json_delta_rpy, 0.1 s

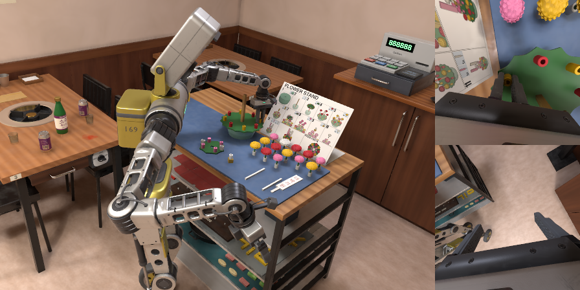R 363 -486 219, 37 21 -91, 49 -87 0, 110. L 461 538 100, 2 -7 -100, -90 -43 1, 16. Base. Camera 221 -1285 1000, 1 86 -51, 100 3 7

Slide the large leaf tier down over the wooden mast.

{"left": {"grip": 0.07}}
